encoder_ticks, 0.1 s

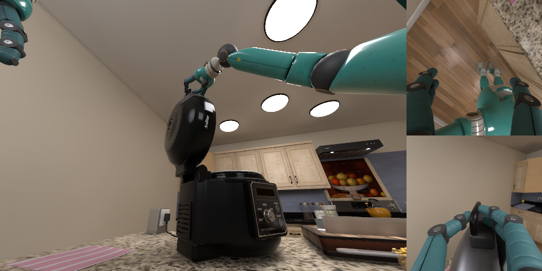R joints -17 147 92 75 -108 46 -45, 602 -170 1533, 97 24 8, 24 -97 0, 13, tips 0 -11 146, 12 15 147, -12 22 147. L joints 163 80 -94 94 -47 115 -35, 381 242 1243, 0 0 -100, 0 -100 0, 126, tips 0 75 145, 12 -74 147, -12 -74 147. Torso joints 411. Camera 160 -29 1053, 79 -38 48, -43 -90 0
1850,3717,3092,2898,823,2574,1533,13,0,-11,146,12,15,147,-12,22,147,3904,2954,976,3122,1509,3359,1646,126,0,75,145,12,-74,147,-12,-74,147,411

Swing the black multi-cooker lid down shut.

1850,3717,3092,2898,822,2574,1535,5,0,-5,142,12,11,145,-12,15,145,3904,2954,976,3122,1509,3359,1645,126,0,75,145,12,-74,147,-12,-74,147,411
